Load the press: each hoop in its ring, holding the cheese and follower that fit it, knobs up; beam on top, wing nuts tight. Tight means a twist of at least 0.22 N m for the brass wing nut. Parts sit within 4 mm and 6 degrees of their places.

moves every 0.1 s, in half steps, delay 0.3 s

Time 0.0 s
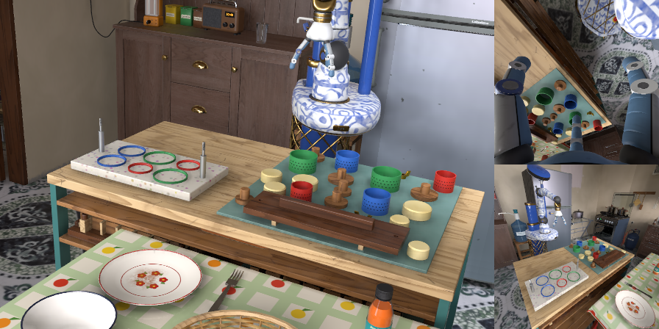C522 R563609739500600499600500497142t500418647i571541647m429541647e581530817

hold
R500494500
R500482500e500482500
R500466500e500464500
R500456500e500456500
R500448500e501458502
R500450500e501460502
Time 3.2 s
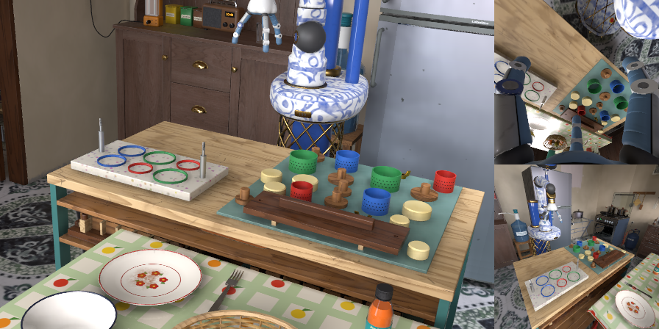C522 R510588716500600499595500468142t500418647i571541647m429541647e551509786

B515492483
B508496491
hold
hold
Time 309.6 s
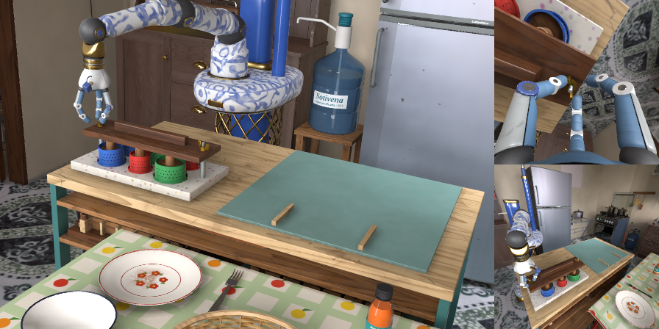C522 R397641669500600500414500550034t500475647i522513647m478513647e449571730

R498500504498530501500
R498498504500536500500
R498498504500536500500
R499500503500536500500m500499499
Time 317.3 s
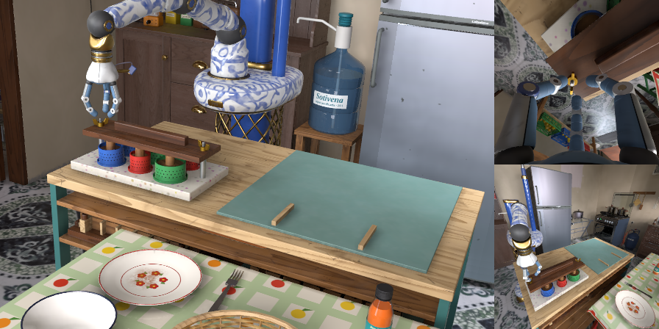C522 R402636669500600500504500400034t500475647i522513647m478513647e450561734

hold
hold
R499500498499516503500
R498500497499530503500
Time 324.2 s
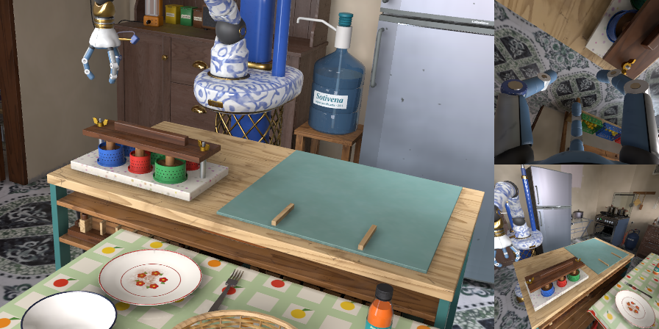C522 R396618704500600500460500408070t500457647i537521647m463521647e455531754

done
